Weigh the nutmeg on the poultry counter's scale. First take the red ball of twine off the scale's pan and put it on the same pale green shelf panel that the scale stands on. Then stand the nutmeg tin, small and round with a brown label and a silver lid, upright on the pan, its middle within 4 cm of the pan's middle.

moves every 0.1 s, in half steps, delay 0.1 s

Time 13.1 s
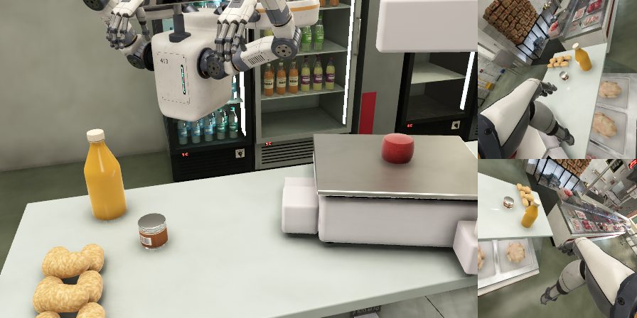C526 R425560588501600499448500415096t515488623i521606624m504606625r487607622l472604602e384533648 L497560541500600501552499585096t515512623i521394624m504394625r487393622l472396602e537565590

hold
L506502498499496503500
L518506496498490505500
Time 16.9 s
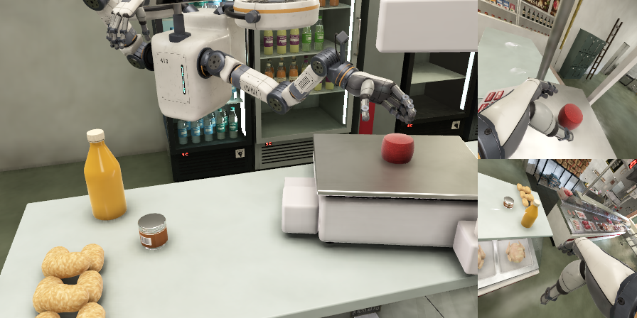C526 R425560588501600499448500415096t515488623i521606624m504606625r487607622l472604602e384533648 L586589494507550414400500492091t515506624i521401625m504399625r488399622l472399604e535606582

L503530450t500490501i500506501
L504524460t500504499i500498499m500501500
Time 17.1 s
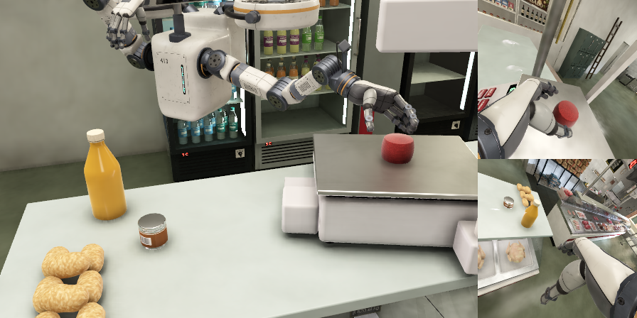C526 R425560588501600499448500415096t515488623i521606624m504606625r487607622l472604602e384533648 L587593486506550414400500493082t515500626i521404626m504401625r488401622l472402605e534602581

L503520467t500504499
L501512474
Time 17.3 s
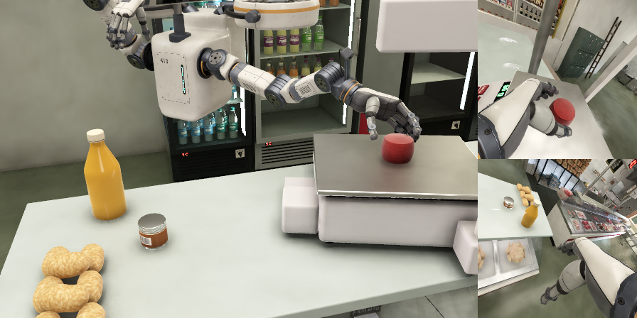C526 R425560588501600499448500415096t515488623i521606624m504606625r487607622l472604602e384533648 L587596481506550414400499493079t515498626i521406626m504402625r488401622l472402605e532599578

L499506485
hold
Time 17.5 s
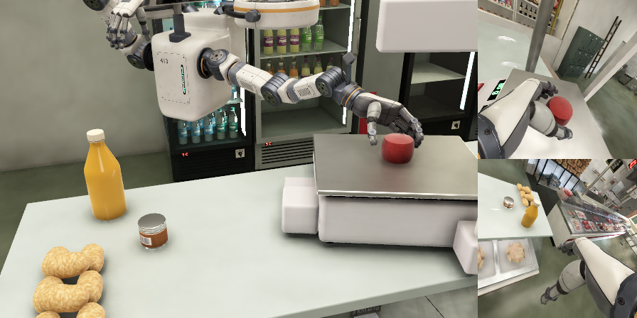C526 R425560588501600499448500415096t515488623i521606624m504606625r487607622l472604602e384533648 L588598479506550413400499493086t515503625i521403625m504402625r488401622l472402605e529597575

hold
hold
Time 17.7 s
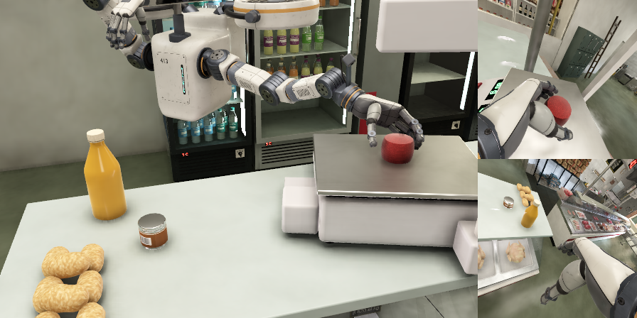C526 R425560588501600499448500415096t515488623i521606624m504606625r487607622l472604602e384533648 L587598478506550413400500493087t515504624i521402625m504402625r488401622l472402605e528597575

Lt500495500i500506500m500505500r500505500
hold
Lt500495500i500506500m500505500r500505500
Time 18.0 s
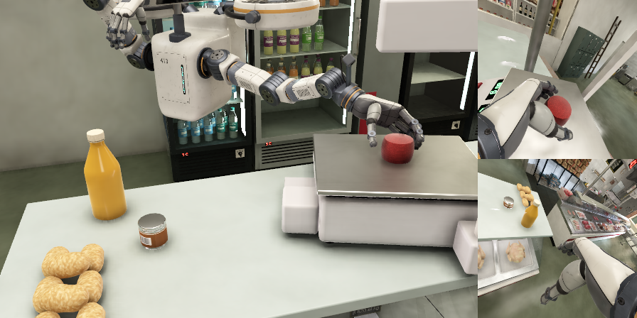C526 R425560588501600499448500415096t515488623i521606624m504606625r487607622l472604602e384533648 L587598478506550413400500493087t515504624i521402625m504402625r488401622l472402605e528597575

Lt500495500i500506500m500505500r500505500
Lt500495500i500507500m500505500r500505500
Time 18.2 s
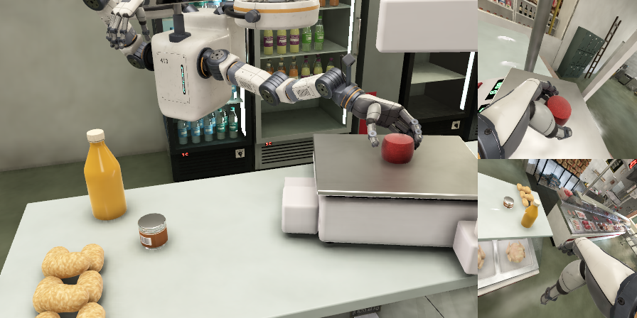C526 R425560588501600499448500415096t515488623i521606624m504606625r487607622l472604602e384533648 L587598478506550413400499493077t515499624i521408625m504407625r488406622l472402605e528597575

Lt500495500i500506500m500505500r500505500l500498499
Lt500495500i500506500m500505500r500505500l500497499
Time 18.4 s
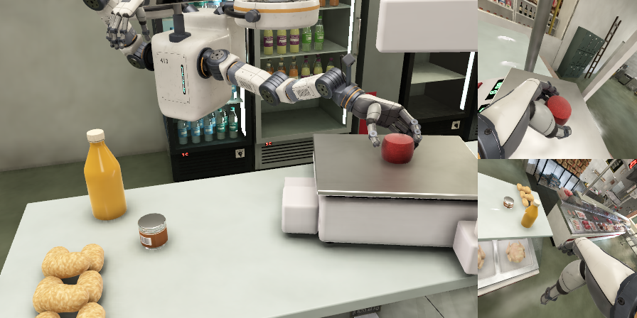C526 R425560588501600499448500415096t515488623i521606624m504606625r487607622l472604602e384533648 L587598478506550413400499493070t515496624i521412625m504410625r488409622l472402605e528597575

Lt500495500i500506500m500505500r500505500l500497498
Lt500496500i500506500m500505500r500505500
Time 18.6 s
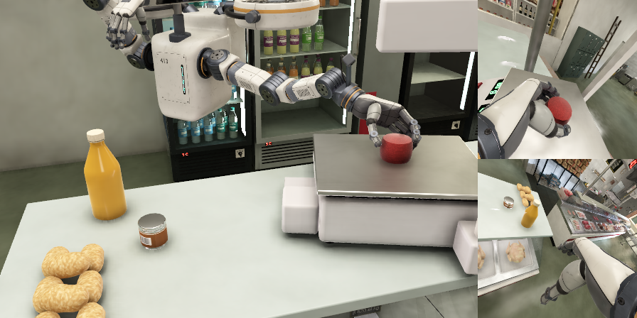C526 R425560588501600499448500415096t515488623i521606624m504606625r487607622l472604602e384533648 L587598478506550413400499493065t515494624i521415625m504413625r488412622l472400605e528597575

Lt500501500i500501500m500505500r500505500
Lt500497500i500501500m500501500r500506500l500502501
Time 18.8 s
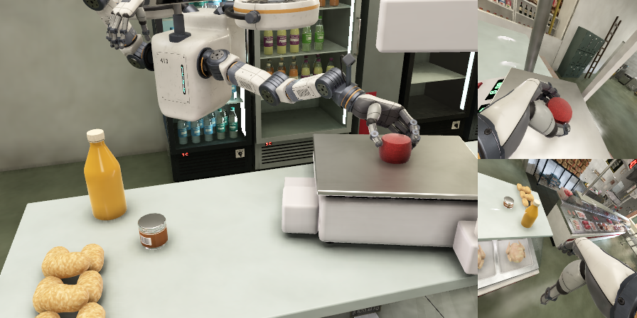C526 R425560588501600499448500415096t515488623i521606624m504606625r487607622l472604602e384533648 L587598478506550413400499493061t515492624i521418625m504415625r488415622l472401605e528597575

Lt500488500i500505500m500501500l500502501
Lt501479498i500509499m500502499r500502500l500502501
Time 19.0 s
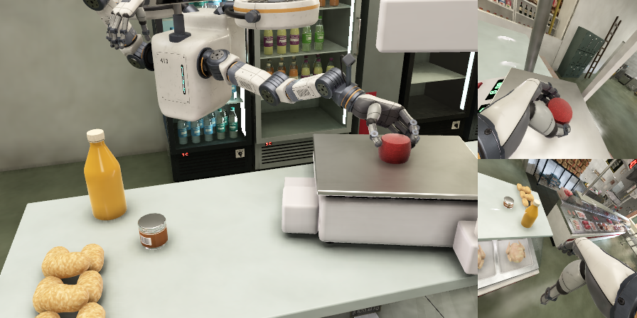C526 R425560588501600499448500415096t515488623i521606624m504606625r487607622l472604602e384533648 L587598478506550413400499493061t515493624i521419625m504417625r488418622l473402606e528597575

Lt501478498i500510499m500504499r500502500l500502501
L500494500t500479497i500511499m500506499r500503500
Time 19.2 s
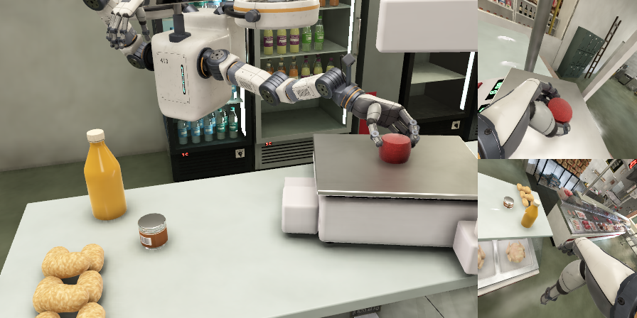C526 R425560588501600499448500415096t515488623i521606624m504606625r487607622l472604602e384533648 L587598478506550413400499493058t516490625i521419625m504416625r488418622l473404607e528597575

L497480499t500480497i500513499m500507499
L490468497t500480497m500507499
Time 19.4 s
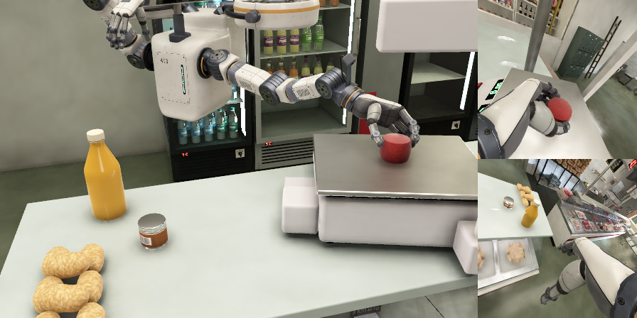C526 R425560588501600499448500415096t515488623i521606624m504606625r487607622l472604602e384533648 L587597478506550413400499493055t516488624i521420625m504417625r487418622l473405607e528597574

L484464497r500504499l500501500
L483470496
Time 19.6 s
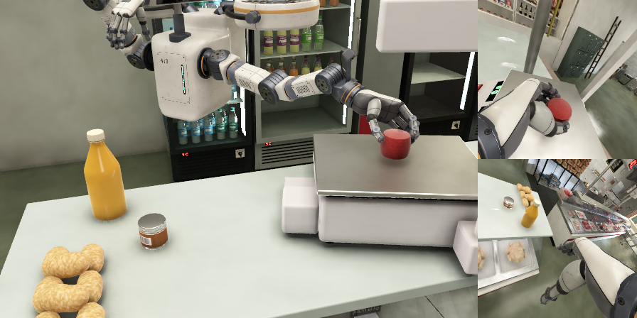C526 R425560588501600499448500415096t515488623i521606624m504606625r487607622l472604602e384533648 L587595478506550413400499493053t516487624i521421625m504418625r487419622l473406607e527595573

L492484496
Lr500503500l500506502
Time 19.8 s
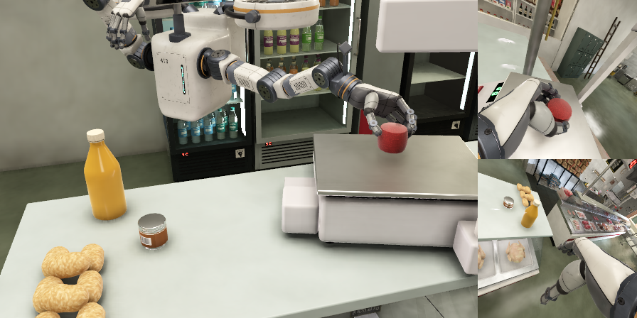C526 R425560588501600499448500415096t515488623i521606624m504606625r487607622l472604602e384533648 L585591477506550413400499493052t515487624i521422625m504419625r488420621l473407608e526593573

hold
hold
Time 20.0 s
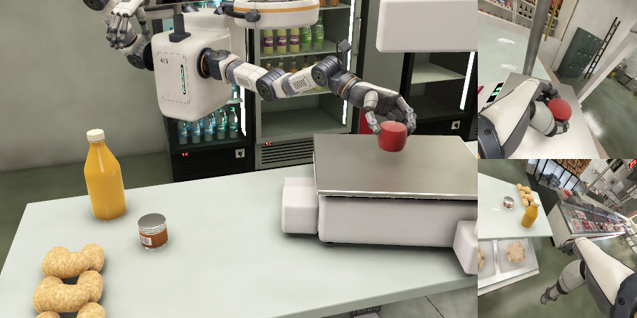C526 R425560588501600499448500415096t515488623i521606624m504606625r487607622l472604602e384533648 L585590477506550414400499493051t515487624i521422625m504419625r488420621l473408608e526593572

L483498496499502498500
L465494492499506498500
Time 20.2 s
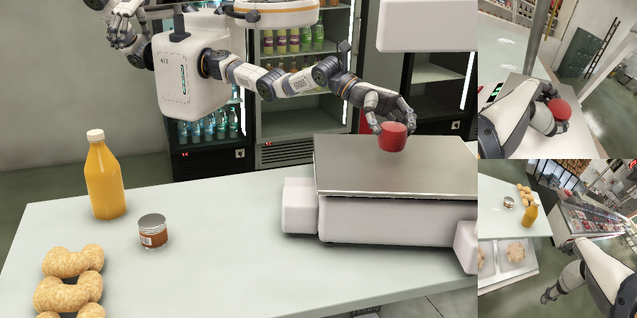C526 R425560588501600499448500415096t515488623i521606624m504606625r487607622l472604602e384533648 L585590477506550413400499493051t515486624i521422625m504419625r488420621l473412609e526593572

L441490484500510500500
L421488476501512502500e492514496
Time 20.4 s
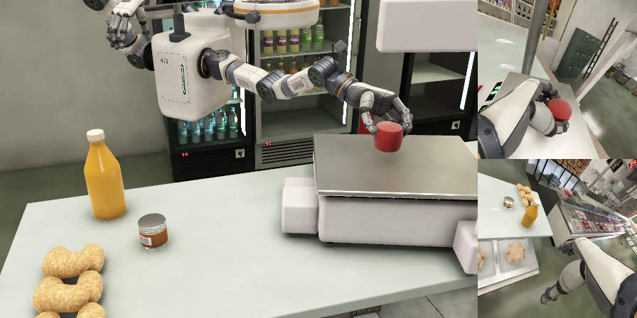C526 R425560588501600499448500415096t515488623i521606624m504606625r487607622l472604602e384533648 L582590476506550413400500494050t515486624i521422625m504419625r488420621l473413609e526595573

L407490473500516500500
L402490473500518500500
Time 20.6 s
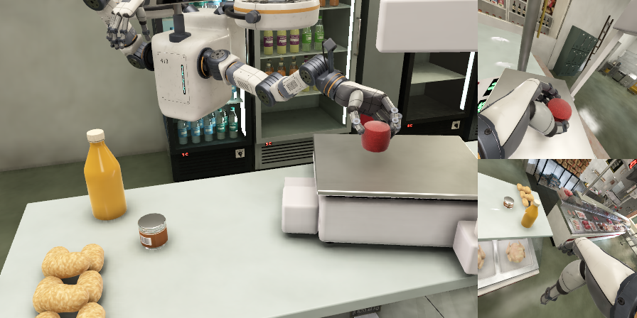C526 R425560588501600499448500415096t515488623i521606624m504606625r487607622l472604602e384533648 L575589474502550413400500498050t515486624i521422625m504419625r488420621l473413609e525597572

L403492470500516500500
L401494471500516500500
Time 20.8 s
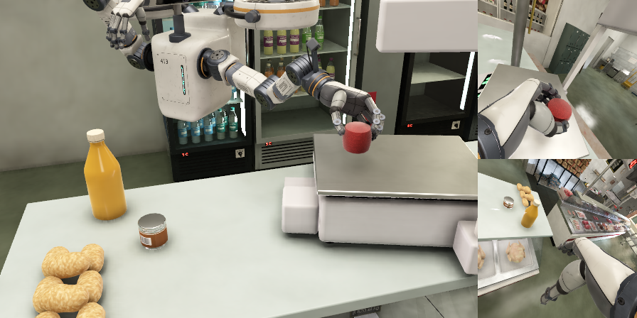C526 R425560588501600499448500415096t515488623i521606624m504606625r487607622l472604602e384533648 L564588471497550413400500504050t515486624i521422625m504419625r488420621l473413609e524599571

L399496470500518500500
L401498471500518500500
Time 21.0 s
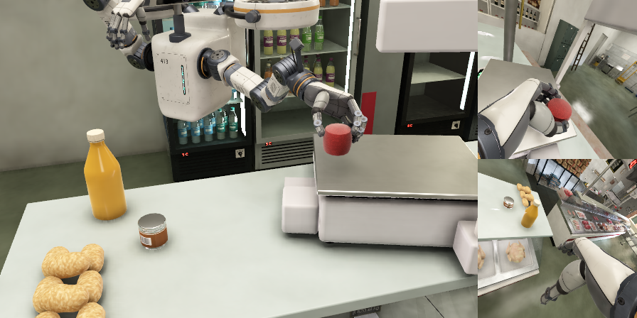C526 R425560588501600499448500415096t515488623i521606624m504606625r487607622l472604602e384533648 L550587467490550414401500511050t515486624i521422625m504419625r488420621l473413609e520600569

L402506473500516500500
L402514473500516500500
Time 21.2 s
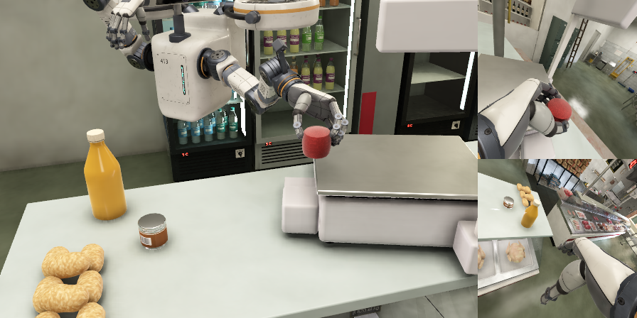C526 R425560588501600499448500415096t515488623i521606624m504606625r487607622l472604602e384533648 L542587465486550414401500516050t515486624i521422625m504419625r488420621l473413609e516601567

L406524471501518502500
L406532471500518500500
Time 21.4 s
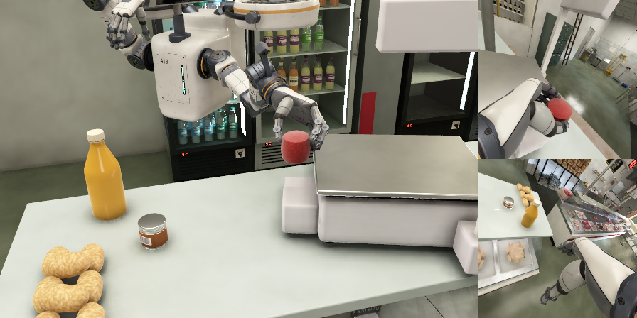C526 R425560588501600499448500415096t515488623i521606624m504606625r487607622l472604602e384533648 L528588461480550416403500524050t515486624i521422625m504419625r488420621l473413609e512602565

L414546475500516500500
L418558475500516500500
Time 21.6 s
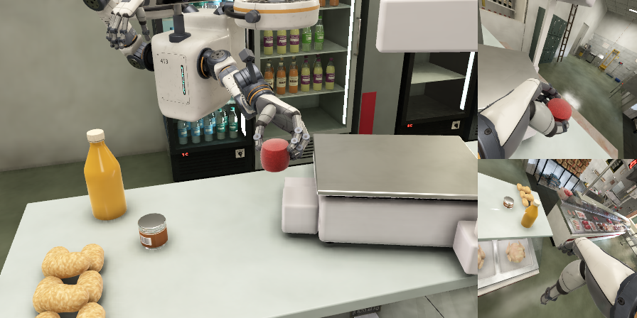C526 R425560588501600499448500415096t515488623i521606624m504606625r487607622l472604602e384533648 L517592458474550417405500530050t515486624i521422625m504419625r488420621l473413609e508604564

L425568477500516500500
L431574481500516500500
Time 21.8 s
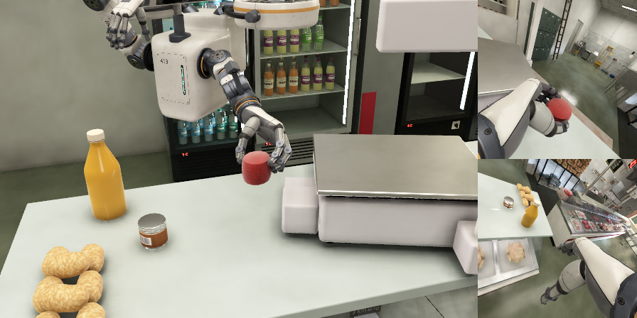C526 R425560588501600499448500415096t515488623i521606624m504606625r487607622l472604602e384533648 L508598455469550419407500536050t515486624i521422625m504419625r488420621l473413609e505607564

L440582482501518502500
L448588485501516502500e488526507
